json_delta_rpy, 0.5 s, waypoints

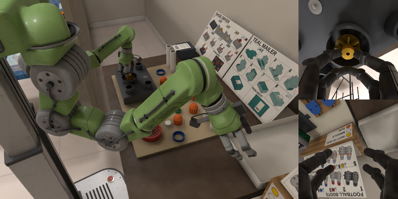R 448 -491 339, 44 -36 -82, 62 78 -1, 60, tips 18 -38 147, 18 38 147, -18 38 147, -18 -38 147. L 425 324 111, -10 12 -99, -77 -63 1, 17, tips 18 16 145, 18 -18 146, -18 -5 142, -18 5 141. Base. Camera 64 -731 839, 33 69 -65, 88 -47 -6

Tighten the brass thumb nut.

{"right": {"position": {"x": -0.1, "y": -0.2, "z": -0.1}, "rotation": {"roll": 0.1, "pitch": 0.0, "yaw": 0.0}, "thumb": {"thumb_x": 0.0, "thumb_y": -0.4, "thumb_z": 0.2}, "index": {"index_x": 0.0, "index_y": 0.3, "index_z": 0.0}, "middle": {"middle_x": 0.0, "middle_y": 0.3, "middle_z": 0.0}, "ring": {"ring_x": 0.0, "ring_y": -0.3, "ring_z": 0.0}}, "left": {"position": {"x": 18.7, "y": 2.6, "z": 0.5}, "rotation": {"roll": -0.1, "pitch": 0.0, "yaw": -63.9}, "grip": 0.02, "thumb": {"thumb_x": 0.1, "thumb_y": -25.0, "thumb_z": -12.7}, "index": {"index_x": 0.0, "index_y": 37.9, "index_z": -21.7}, "middle": {"middle_x": 0.0, "middle_y": 25.0, "middle_z": -15.8}, "ring": {"ring_x": 0.0, "ring_y": -24.0, "ring_z": -14.8}}}
